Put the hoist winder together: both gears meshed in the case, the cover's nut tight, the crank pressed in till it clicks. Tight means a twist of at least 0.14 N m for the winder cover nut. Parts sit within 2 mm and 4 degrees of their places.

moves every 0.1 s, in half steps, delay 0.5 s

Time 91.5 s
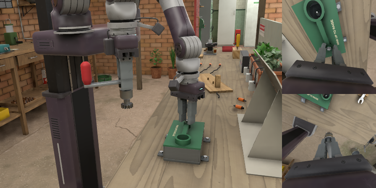C518 R489549409500600500531500405017e471429435 L534588443500600501423499564023e514480487

L497496503500548500500
L497496503500594500500
L498496504500612500500
L498496504500614500500
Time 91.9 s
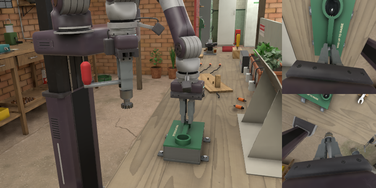C518 R489549409500600500531500405017e471429435 L534588443500600500407500537012e514480487

L498496504501614501500
L498496504501616501500
L498496504500616500500
L498496504500614500500
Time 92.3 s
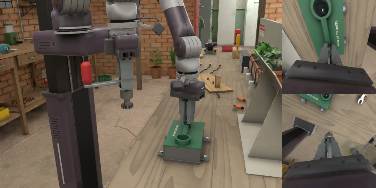C518 R489549409500600500531500405017e471429435 L534588443500600500427500568012e514480487

L498496504500614500500
L498496504500616500500
L498496504500616500500
L498496504500614500500
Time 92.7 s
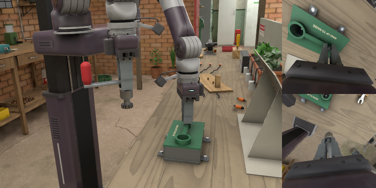C518 R489549409500600500531500405017e470429435 L534588443500600500505500600012e514480487

L498496504501614499500
L498496504501614499500
L498496504500616500500
L498496504500616500500
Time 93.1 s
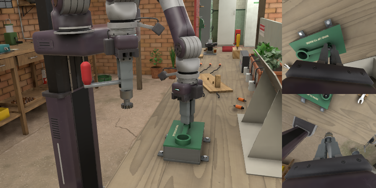C518 R489549409500600500531500405017e470429435 L534588443500600500580500560012e514480487

L498496504500614500500
L498496504500614500500
L498496504500616500500
L498496504499616499500
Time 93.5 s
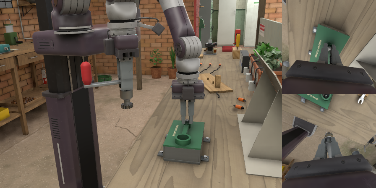C518 R489549409500600500531500405017e470429435 L534588443500600500598500478012e514480487

L498496504499614499500
L500496503500614500500
L500496503500616500500
L500496503500608500500
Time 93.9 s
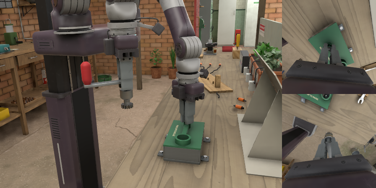C518 R489549409500600500531500405017e470429435 L534588443500600500546500411012e514480487

L500496503500566500500
L500496503500524500500
hold
hold
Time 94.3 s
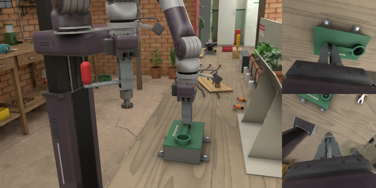C518 R489549409500600500531500405017e471429435 L534588443500600500461500408012e514480487

hold
hold
L500494503500494500511
L500496503500482500500
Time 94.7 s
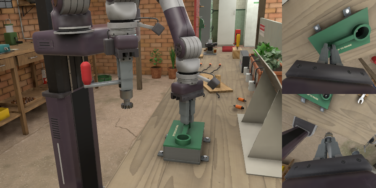C518 R489549409500600500531500405017e471429435 L534588443500600500420500440012e514481487

L500496503500446500500
L498498504500410500500
L497498503499394499500
L497500503499392499500
L498498504500390500500
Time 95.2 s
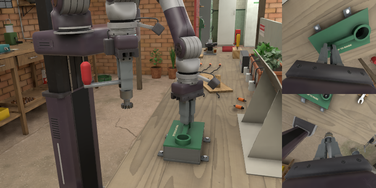C518 R489549409500600500531500405017e471429435 L534588443500600500422500437023e514481487

L500498503500390500500
L500498503500392500500
L497498503500392500500
L499498501500392500500
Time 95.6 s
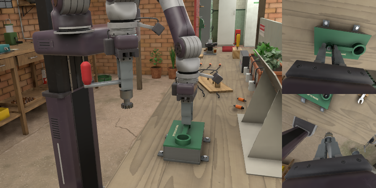C518 R489549409500600500531500405017e471429435 L534588443500600500478500402023e514480487

L500498503500390500500
L500498503500390500500
L498498504500392500500
L498498504500392500500
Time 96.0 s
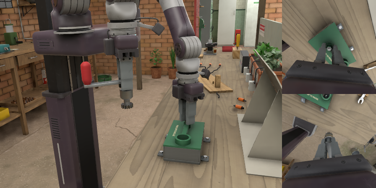C518 R489549409500600500531500405017e471429435 L534588443500600500557500418023e514480487

L499498501500392500500
L499496501499392499500
L500498503499392499500
L500498503500390500500
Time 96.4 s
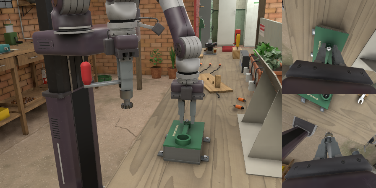C518 R489549409500600500531500405017e471429435 L534588443500600500599500487023e514480487

L500498503499390501500
L499498501500392500500
L497498503500392500500
L497498503499392499500
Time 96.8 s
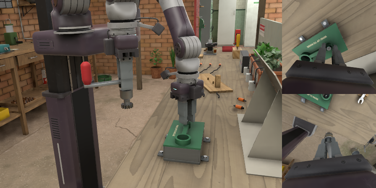C518 R489549409500600500531500405017e471429435 L534588443501600500577499563023e514480487

L500498503499390499500
L500496503500390500500
L500496503500394500500
L500498503500412500500
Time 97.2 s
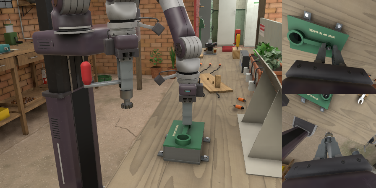C518 R489549409500600500531500405017e471429435 L534588443500600501506499600023e514481487

L499498501499436499477
L499498501499464499500
hold
hold
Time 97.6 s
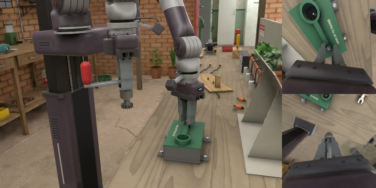C518 R489549409500600500531500405017e471429435 L534588443500600501430499572023e514480487

L498498504500508500500
L498498504500548500500
L498498504500590500500
L498498504500610500500
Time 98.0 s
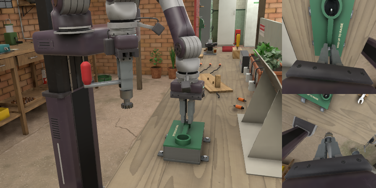C518 R489549409500600500531500405017e471429435 L534588443500600500408500538012e514480487

L498498504500612500500
L498498504501612501500
L498498504501612501500
L498498504500612500500
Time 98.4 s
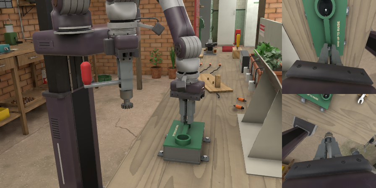C518 R489549409500600500531500405017e471429435 L534588443500600500420500560012e514480487

L498498504500614500500
L498498504500614500500
L498498504500612500500
L498498504500612500500
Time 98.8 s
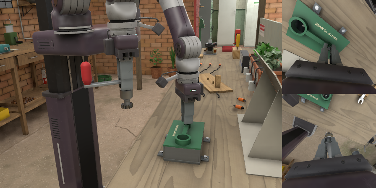C518 R489549409500600500531500405017e471429435 L534588443500600500492500600012e514480487

L498498504500612500500
L498498504500612500500
L498498504501612499500
L498498504501614499500
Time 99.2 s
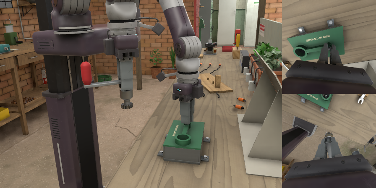C518 R489549409500600500531500405017e471429435 L534588443500600500571500571012e514480487

L498498504500610500500
L498496504500588500500
L498496504500564500500
L498496504500544500500
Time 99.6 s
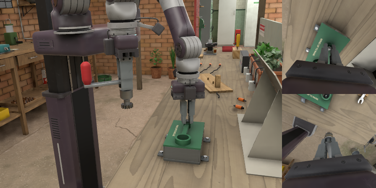C518 R489549409500600500531500405017e471429435 L534588443500600500600500494012e514480487

L498496504500530500500
L498496504500524500500
L498496504500522500500
L498496504500522500500
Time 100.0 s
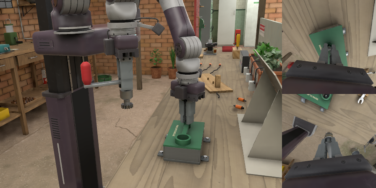C518 R489549409500600500531500405017e471429435 L534588443500600500570500428012e514480487

L498496504500522500500
L498496504500522500500
L498496504500522500500
L498496504500522500500
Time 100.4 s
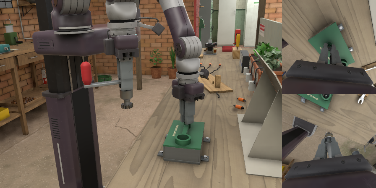C518 R489549409500600500531500405017e470429435 L534588443500600500551500414012e514480487

L498496504500522500500
L498496504500522500500
L498496504500522500500
L498496504500518500500
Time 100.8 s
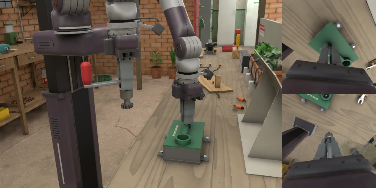C518 R489549409500600500531500405017e470429435 L534588443500600500535500406012e514480487

L498498504500500500500
hold
hold
hold
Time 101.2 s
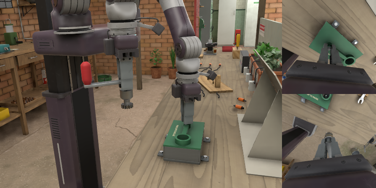C518 R489549409500600500531500405017e471429435 L534588443500600500519500402012e514480487

hold
L498498504500498500511
hold
hold
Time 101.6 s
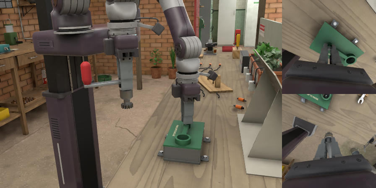C518 R489549409500600500531500405017e471429435 L534588443500600500516500401012e514480487

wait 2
L500492500
L499484501
L498468504500498500500
L500448506500498500533
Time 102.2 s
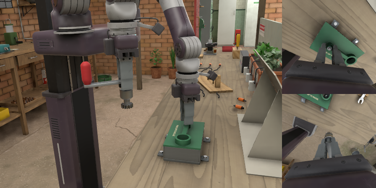C518 R489549409500600500531500405017e471429435 L533588443500600500517500401023e514480487

R508496506500494500500 L501430513500490500500
R522498509500486500500 L500422530500478500500
R546500514499472501500 L501426548500464500500
R573502519497456500500 L504438565500450500500
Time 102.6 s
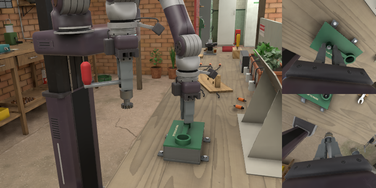C518 R489549409500600500531500405017e471429435 L533586443500600500517500402023e514479487

R591506524500446500500 L503456579501444501500
R598510526501440499500 L504472586501442501500
R590524523500440497500 L504484589503442500500
R576540519500442497500 L503492591503444500500
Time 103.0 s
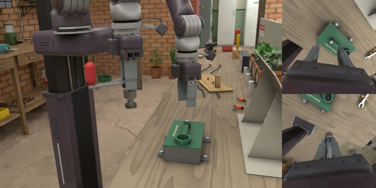C518 R492549410500600501538501408017e472430435 L534571447500600499529499404056e513466490

R560552517499446499500 L503494591501446501500
R546558514499452499500 L503494591501444501500
R532550511499462499500 L503494591501444501500
R521532508499476499500 L504496589503446500500
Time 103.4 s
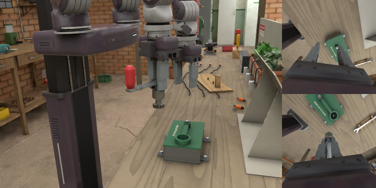C518 R512552415499600500573501431017e483434437 L535563464500600499565499424056e513451500

R510516505499486499500 L503496588503448500500
L502496581501450499500
L501496562500460500500
L500496544501474501500
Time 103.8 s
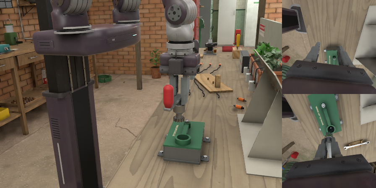C518 R525564417499600500593501464017e495445437 L536562483500600499591500458056e515444510

L499498525503486500500
hold
L500500503
L500498503500500500500
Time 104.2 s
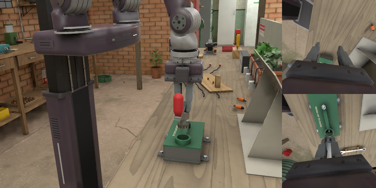C518 R527568418500600500596500473017e499450436 L537561500500600499600500494056e517440519

hold
hold
R499500501
R500508500
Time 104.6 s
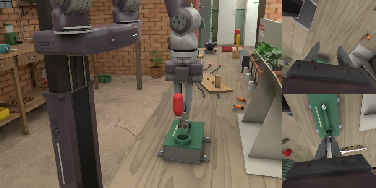C518 R527568418500600500596500472017e499450436 L537561504500600500600500503056e518439522

R499518501 L499500501
R497526500
R497528500
R499526501
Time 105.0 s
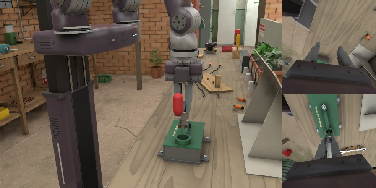C518 R527568418500600500596500472017e499450436 L537561504500600500600500503056e518439522

R497524503
R499520501
R499520501
R499522501
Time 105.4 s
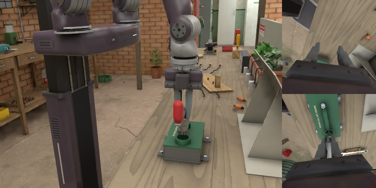C518 R527573418500600500596500473017e500453435 L537561504500600500600500503056e519439522

R499522501
R499520501
R497518503
R499514501
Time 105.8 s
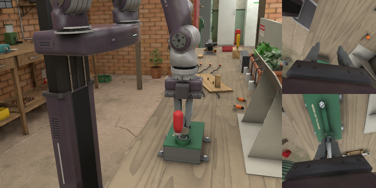C518 R527579418500600500596500472017e502459434 L537561504500600500600500503056e518439522

R499504501
R499498501
hold
hold
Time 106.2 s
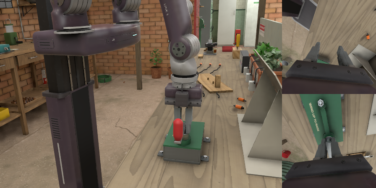C518 R527585418500600500596500472017e504463433 L537561504500600500600500503056e518439522

R499502501
R499508501
R499512501
R499516501
R499518501
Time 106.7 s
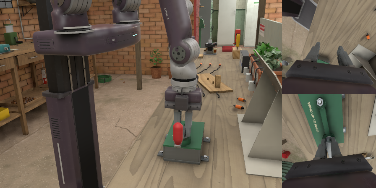C518 R527587418500600500596500472017e504465433 L537561504500600500600500503056e518439522

R499522501
hold
hold
hold
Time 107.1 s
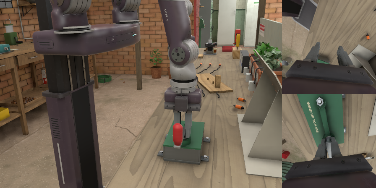C518 R527588418500600499596499472017e505466432 L537561505500600500600500503056e519439522

R500514500
R500506500
R500498500
R500492500
R500492500500500500500
